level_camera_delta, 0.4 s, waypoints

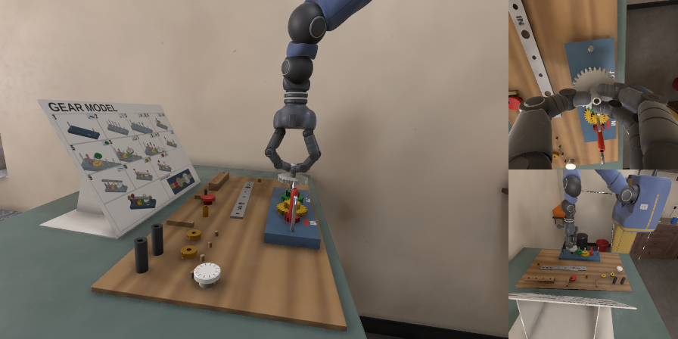R 113 160 662, 4 100 -1, 95 -4 -30, 1, tips 0 -13 158, 15 13 160, -15 8 160. Base. Camera 272, 1 24 97, 100 -6 0

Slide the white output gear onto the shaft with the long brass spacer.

R500509500500500500499t500503498i500496498m500499499 B500500500
